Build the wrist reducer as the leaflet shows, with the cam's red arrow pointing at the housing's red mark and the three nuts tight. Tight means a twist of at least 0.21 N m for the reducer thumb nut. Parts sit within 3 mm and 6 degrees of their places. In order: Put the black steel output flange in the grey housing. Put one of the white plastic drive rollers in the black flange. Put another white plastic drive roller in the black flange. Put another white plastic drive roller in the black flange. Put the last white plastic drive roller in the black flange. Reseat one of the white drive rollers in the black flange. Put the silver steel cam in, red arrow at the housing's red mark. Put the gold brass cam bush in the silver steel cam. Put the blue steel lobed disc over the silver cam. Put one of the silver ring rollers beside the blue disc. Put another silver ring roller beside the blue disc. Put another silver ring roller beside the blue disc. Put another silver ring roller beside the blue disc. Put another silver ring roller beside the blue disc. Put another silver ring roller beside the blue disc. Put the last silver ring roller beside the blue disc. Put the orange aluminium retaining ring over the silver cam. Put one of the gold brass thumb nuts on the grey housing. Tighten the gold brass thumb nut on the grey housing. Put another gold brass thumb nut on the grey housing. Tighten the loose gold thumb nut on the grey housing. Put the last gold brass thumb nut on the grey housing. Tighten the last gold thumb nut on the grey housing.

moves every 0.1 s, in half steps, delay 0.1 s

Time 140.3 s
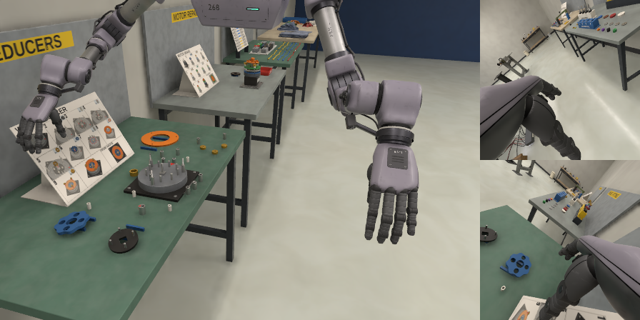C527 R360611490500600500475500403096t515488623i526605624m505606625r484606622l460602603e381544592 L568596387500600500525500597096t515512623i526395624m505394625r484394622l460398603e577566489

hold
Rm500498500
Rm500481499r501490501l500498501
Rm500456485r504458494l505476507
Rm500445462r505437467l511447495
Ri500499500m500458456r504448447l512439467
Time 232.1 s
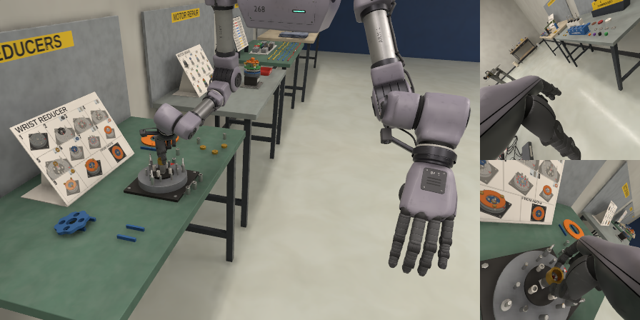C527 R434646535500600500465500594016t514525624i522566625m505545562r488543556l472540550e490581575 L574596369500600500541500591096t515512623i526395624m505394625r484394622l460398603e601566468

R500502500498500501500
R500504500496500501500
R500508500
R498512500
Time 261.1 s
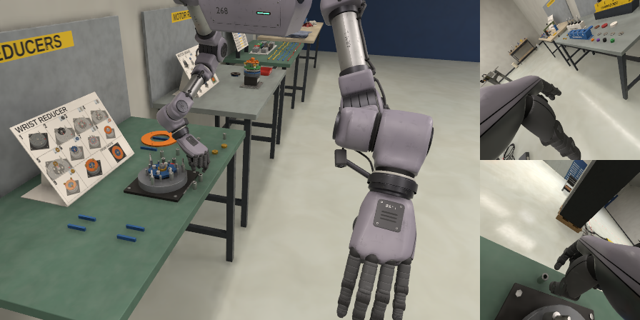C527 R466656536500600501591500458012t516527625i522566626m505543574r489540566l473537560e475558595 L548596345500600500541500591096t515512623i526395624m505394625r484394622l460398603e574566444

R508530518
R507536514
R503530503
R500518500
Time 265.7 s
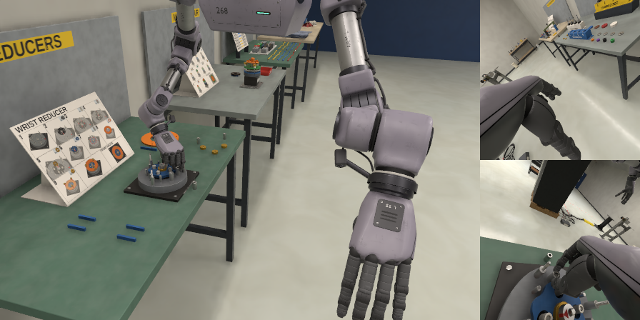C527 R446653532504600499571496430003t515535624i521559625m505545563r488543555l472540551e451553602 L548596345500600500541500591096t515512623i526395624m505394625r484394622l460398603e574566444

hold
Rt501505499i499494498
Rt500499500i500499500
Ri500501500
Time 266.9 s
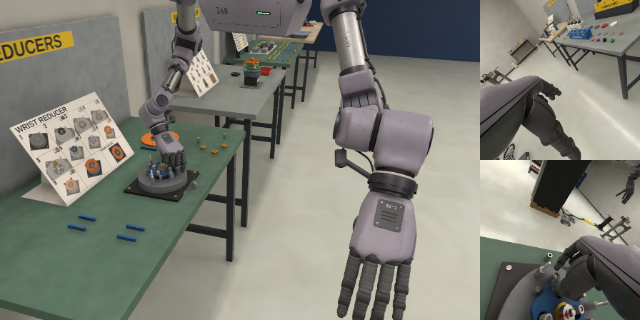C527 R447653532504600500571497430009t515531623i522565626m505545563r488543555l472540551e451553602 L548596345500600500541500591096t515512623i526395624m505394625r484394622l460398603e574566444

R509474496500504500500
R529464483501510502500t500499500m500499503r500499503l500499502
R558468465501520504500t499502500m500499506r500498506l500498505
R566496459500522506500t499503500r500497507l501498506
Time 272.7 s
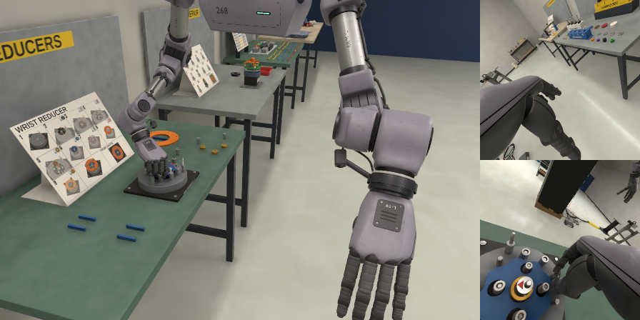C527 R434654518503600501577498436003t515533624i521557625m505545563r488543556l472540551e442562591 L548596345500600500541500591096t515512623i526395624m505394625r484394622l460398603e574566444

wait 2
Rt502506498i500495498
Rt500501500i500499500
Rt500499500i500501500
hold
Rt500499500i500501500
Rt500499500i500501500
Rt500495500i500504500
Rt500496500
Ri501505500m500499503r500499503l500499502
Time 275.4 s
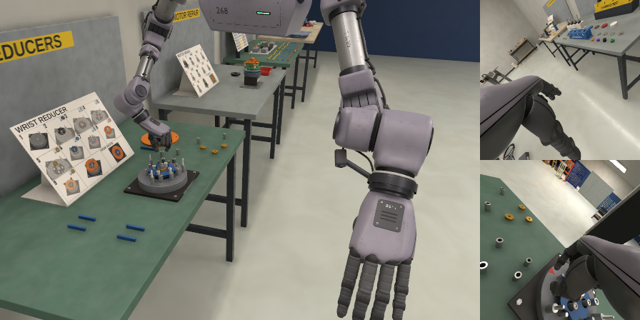C527 R428647558501600500600499509012t515528624i522565626m505543574r489540566l473538559e424541604 L548596345500600500541500591096t515512623i526395624m505394625r484394622l460398603e574566444

R493536554500468502500
R494540542502476500500
R497534522502488500500
R499524506
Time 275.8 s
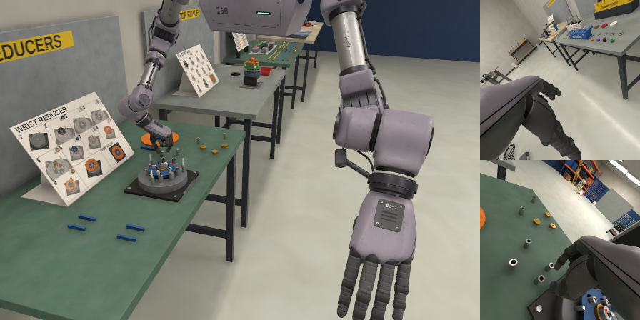C527 R427654567500600500597500526012t515528624i522565626m505543574r489540566l473538559e431546603 L548596345500600500541500591096t515512623i526395624m505394625r484394622l460398603e574566444

R500512502
hold
hold
hold
R498514508500498500500
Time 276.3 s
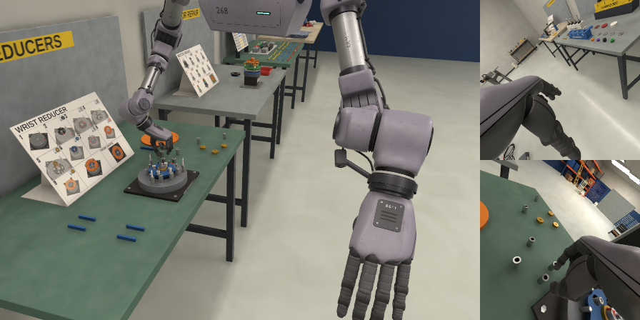C527 R427656567500600500597500526012t515528624i522565626m505543574r489540566l473538559e432548602 L548596345500600500541500591096t515512623i526395624m505394625r484394622l460398603e574566444

R494530515
R495536511
R497532503
R500518500
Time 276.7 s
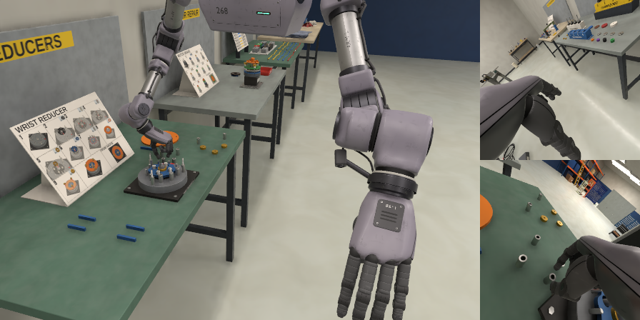C527 R426662569500600500596500527012t515528624i522565626m505543574r489540566l473538559e435553598 L548596345500600500541500591096t515512623i526395624m505394625r484394622l460398603e574566444

hold
hold
hold
Rt500501500i500498500
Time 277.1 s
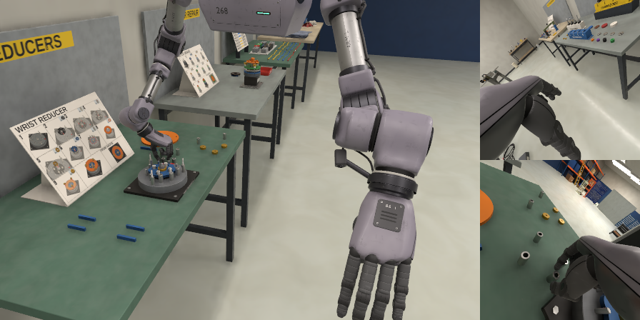C527 R426663569500600500596500527012t515528624i522565626m505543574r489540566l473538559e436554598 L548596345500600500541500591096t515512623i526395624m505394625r484394622l460398603e574566444

Rt500504500i499495500
hold
Rt500504500i500495500
Rt500503500i499495500
Rt500503500i499494500
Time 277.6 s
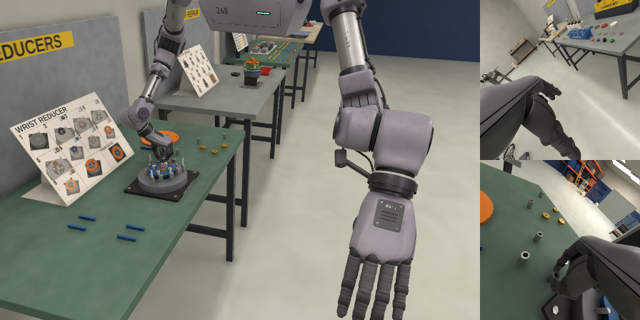C527 R426663569500600500596500527005t515531624i522560626m505543574r489540566l473538559e436554598 L548596345500600500541500591096t515512623i526395624m505394625r484394622l460398603e574566444

Ri500496498
Rt501507498i499493497m500500498r500500498l500500499
Rt502511496i499490495m500500497r500500497l500500497
Rm500500497
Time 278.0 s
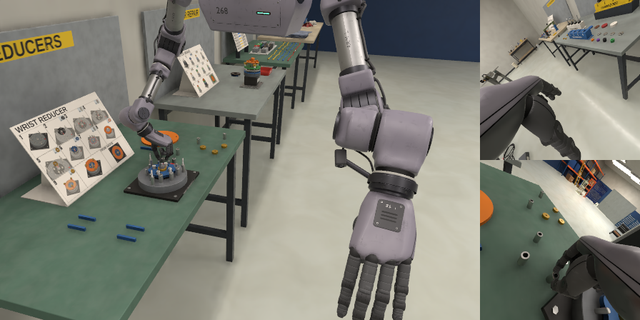C527 R426663569500600500596500527004t514532624i521558625m505543574r489540566l473538559e436554598 L548596345500600500541500591096t515512623i526395624m505394625r484394622l460398603e574566444

R500496500t502511497i499489496m500500497r500500497
R501480496m500500497r500500497l500500498
R504460491m500500497l500500498
R513444474t502509498i499491497m500500497r500500497l500500498
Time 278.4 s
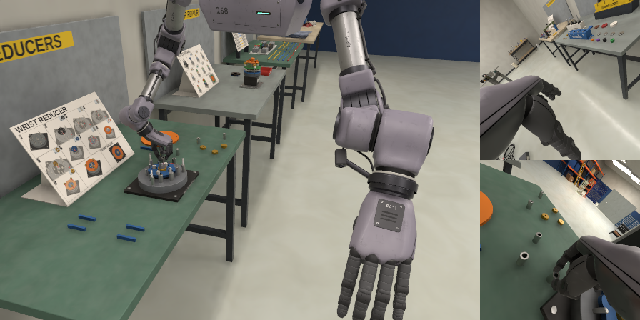C527 R426660569500600500596500527002t514533624i521557625m505543569r489540561l473538555e434550601 L548596345500600500541500591096t515512623i526395624m505394625r484394622l460398603e574566444

R522440454t503508498i500492497m500500497l500501498
R530444437t503507499i500493498m500500497r500501497l500501498
R534452430t503508498i499492497m500500497l500501498
R533464434t502509498i499491497
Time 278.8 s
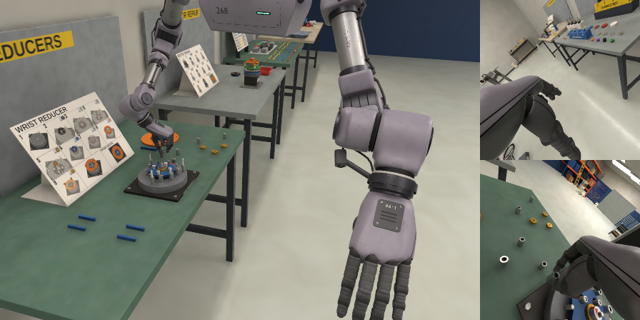C527 R431648558500600500596500527003t514533624i521558626m505544566r488541558l473539553e434548603 L548596345500600500541500591096t515512623i526395624m505394625r484394622l460398603e574566444

R527478443t502510497i499489496m500501498r500501499l500501499
R518494459t502509497i499490496l500501499
R509508480t503506498i500494498r500501499
R503508495t503504499i500495499m500500501r500500501l500500501
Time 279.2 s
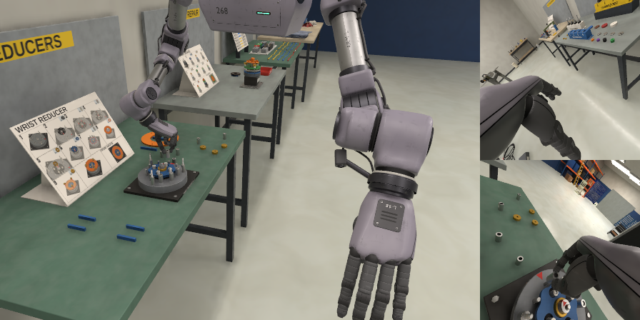C527 R436644548500600500596500527003t514533624i521557625m505544563r488542557l472540552e440553600 L548596345500600500541500591096t515512623i526395624m505394625r484394622l460398603e574566444

R500504498t503505499i500496499m500500502
Rt502505499m500500503r500500502l500499502
Rt501505499r500500502
hold
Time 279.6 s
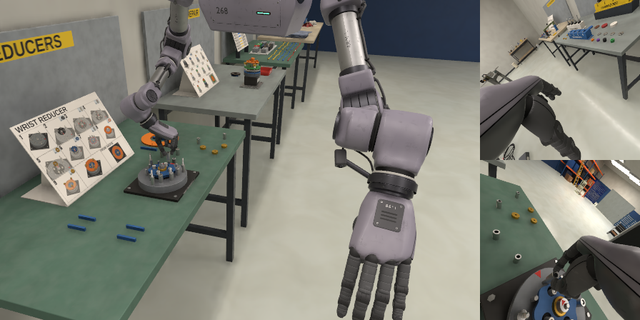C527 R437645547500600500596500527004t515532624i521558626m505544566r488542558l472539553e441555598 L548596345500600500541500591096t515512623i526395624m505394625r484394622l460398603e574566444

R500502498502500499500
R500504498505500497500
R500510498505500497500
R500514498
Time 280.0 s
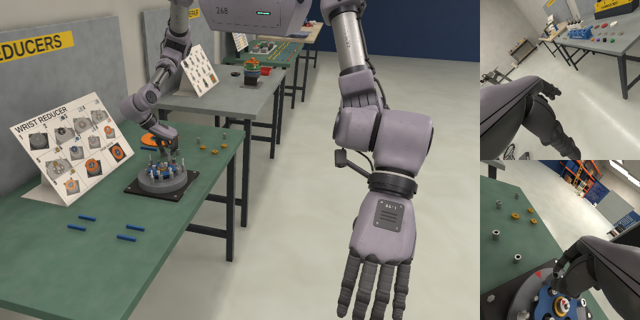C527 R437646547501600502596498527004t515532624i521558626m505544566r488542559l473539553e442557597 L548596345500600500541500591096t515512623i526395624m505394625r484394622l460398603e574566444

R502522500
R502530500
R500530500
R500522500t501506498i500494498
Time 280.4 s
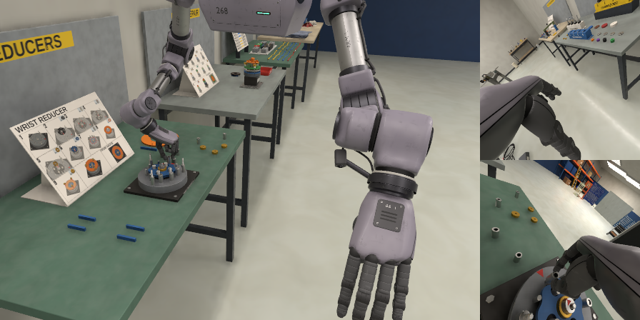C527 R437650547502600503596497527004t515532624i521558626m505544566r488542559l473539553e445560594 L548596345500600500541500591096t515512623i526395624m505394625r484394622l460398603e574566444

R500512500
hold
Rt501506499i500493498r500500499
Rt501507499i499491497m500500499l500501499
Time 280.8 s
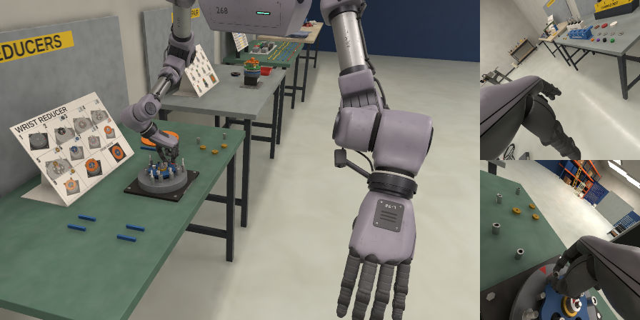C527 R437653547502600503596498527003t515533624i521558626m505544566r488542559l473539553e446562592 L548596345500600500541500591096t515512623i526395624m505394625r484394622l460398603e574566444

Rt501506499i500493498
Rt500502499i500498499l500500499
Rt500499500i500501500m500500501r500500501l500499501
Rm500500501
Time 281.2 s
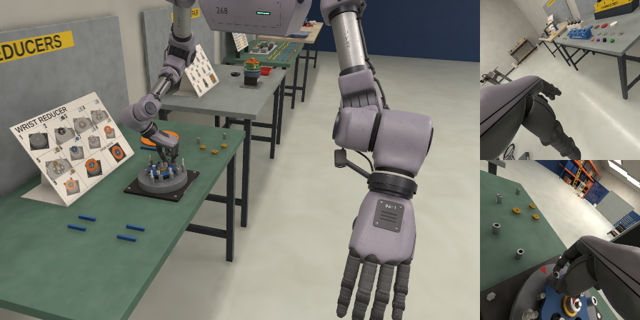C527 R437653547501600503596498527004t515533624i521559626m505544566r488542558l472540552e446562592 L548596345500600500541500591096t515512623i526395624m505394625r484394622l460398603e574566444

Rt500498500i500501500
Ri500501500
Rt500495500i500503500
Rt500493500i500504500
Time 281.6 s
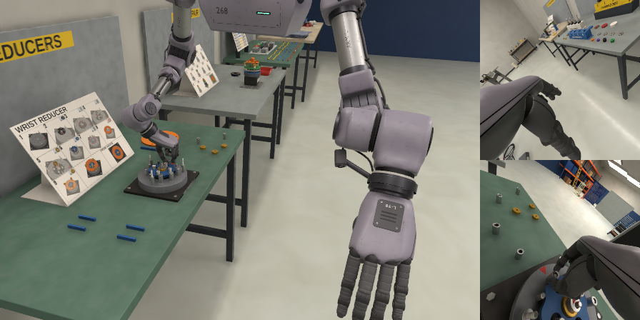C527 R437653547502600503596498527005t515532623i522560626m505544566r488542559l473539553e446562592 L548596345500600500541500591096t515512623i526395624m505394625r484394622l460398603e574566444

Rt500493501
Rt500493501
R498498500t500493501
R498482500
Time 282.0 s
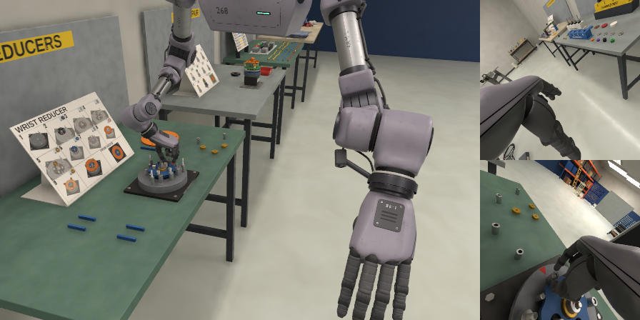C527 R437653547502600503596498527011t515529623i522564626m505544566r488542559l473539553e446562592 L548596345500600500541500591096t515512623i526395624m505394625r484394622l460398603e574566444

R500462500
R500446502t500502500i500502499m500499503r500499503l500499503
R500442502t500504500m500499505r500499505l500499504
R500454500i500501500m500500506r500499505l500499504
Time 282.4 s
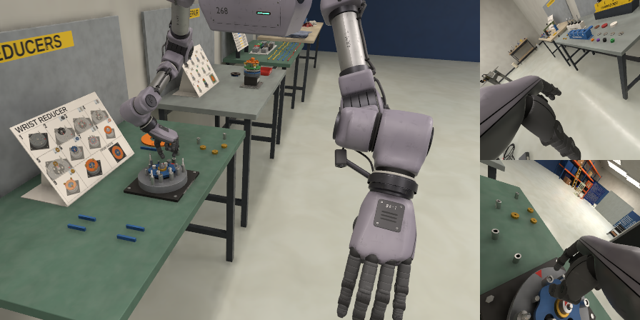C527 R437644547501600503596498527015t515524624i522565626m505544568r488541561l473538555e440555598 L548596345500600500541500591096t515512623i526395624m505394625r484394622l460398603e574566444

R500470498m500500504r500499504l500500503
R500486498m500500503l500500502
hold
hold
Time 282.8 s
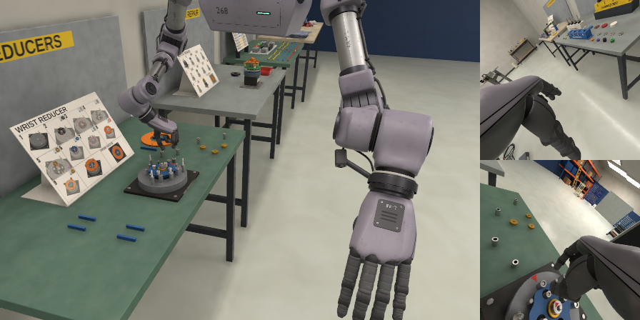C527 R437639546502600503596498527012t515527624i522565626m505543573r489540566l473538559e437552600 L548596345500600500541500591096t515512623i526395624m505394625r484394622l460398603e574566444

hold
B497500501
B491501502
B481502504
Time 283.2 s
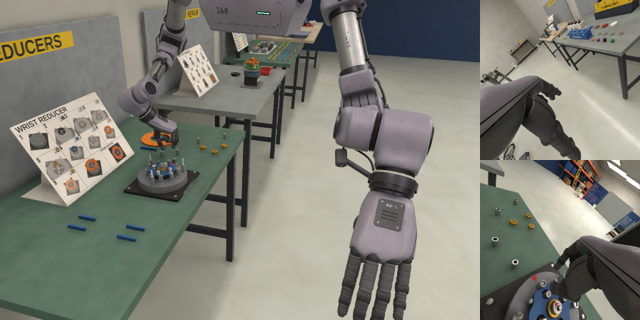C527 R437639547502600503596498527012t515527624i522565626m505543574r489540566l473538559e438552601 L549596347500600500541500591096t515512623i526395624m505394625r484394622l460398603e575566446

B472503507
R503500505 B463504510
B454505512
B448505513
